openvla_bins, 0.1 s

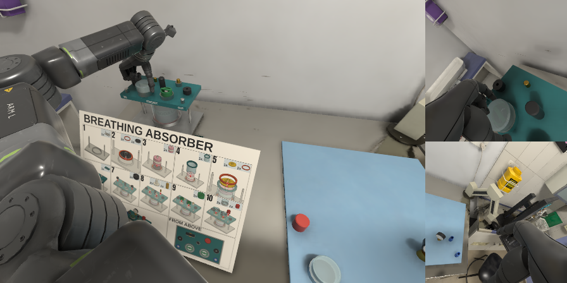R 537 83 4, 0 70 71, 66 -54 53, 96, tips 15 -12 123, 21 106 124, 4 106 125, -13 107 122, -28 104 102. L -245 -200 713, 0 71 71, 82 40 -41, 45, tips 15 -5 124, 15 -87 125, 6 -43 74, -10 -41 66, -21 -40 60. Base. Head 41 45. Camera 546, 0 -70 -71

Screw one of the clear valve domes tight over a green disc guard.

128 128 128 128 128 128 255 128 128 128 128 128 128 128 128 128 128 128 128 128 128 128 128 129 128 128 105 105 121 128 128 128 128 128 128 128 128 128 128 128 128 128 128 128 128 128 128 128 128
